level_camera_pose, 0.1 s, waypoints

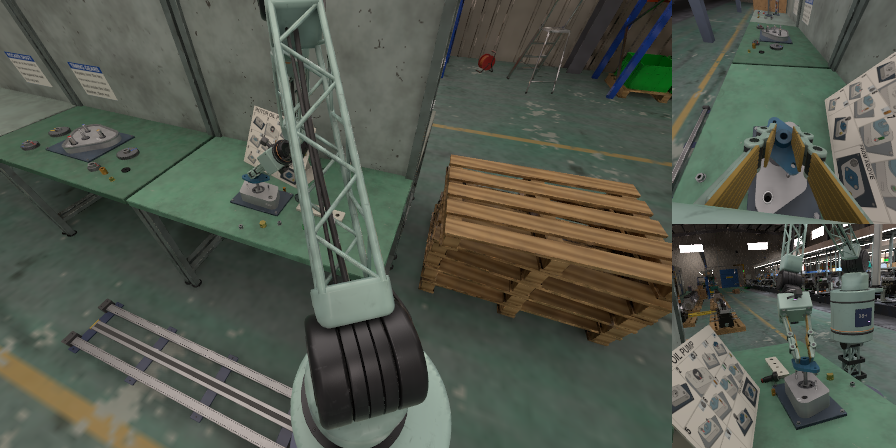R -350 696 991, -64 64 42, 55 0 84, 31. Base. Camera 859, 0 72 70, 100 0 0
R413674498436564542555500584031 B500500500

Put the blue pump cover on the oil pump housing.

R412675498436565542555500584000
